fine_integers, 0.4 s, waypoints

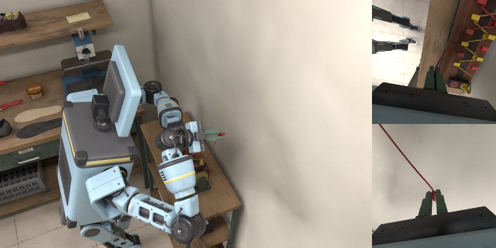R 447 -287 614, 97 -4 -25, 18 78 59, 11. L 376 -22 201, 0 0 -100, 100 -1 0, 2. Base. Camera -12 -1066 1617, 27 64 -73, 92 -38 0
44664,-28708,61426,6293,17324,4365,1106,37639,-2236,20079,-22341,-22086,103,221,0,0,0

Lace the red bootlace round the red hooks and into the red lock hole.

44617,-29489,64063,5854,16924,4356,0,44065,-828,24561,-22320,-22085,91,27,1,-8,-1
